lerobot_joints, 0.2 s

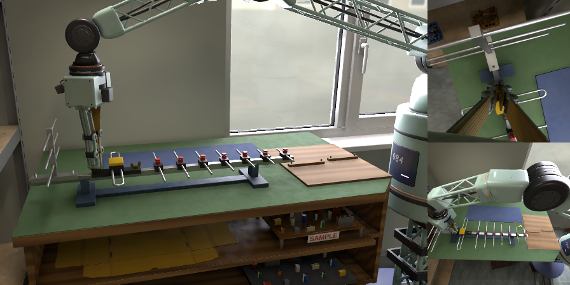R joints 3 68 45 0 67 18, 1098 -57 907, 0 0 -100, -36 -93 0, 3. Torso joints 157. Base. Camera 1041 1078 1293, -23 -93 -29, -97 24 0
{"j1.pos": 3.0, "j2.pos": 67.8, "j3.pos": 45.3, "j4.pos": -0.1, "j5.pos": 66.7, "j6.pos": 18.4, "grip.pos": 1, "t1.pos": 157.1, "forward.pos": 0.0, "left.pos": 0.0, "turn_left.pos": 0.0}

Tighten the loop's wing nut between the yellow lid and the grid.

{"j1.pos": 3.0, "j2.pos": 67.8, "j3.pos": 45.4, "j4.pos": -0.2, "j5.pos": 66.7, "j6.pos": 39.7, "grip.pos": 0, "t1.pos": 157.1, "forward.pos": 0.1, "left.pos": 0.2, "turn_left.pos": 0.0}
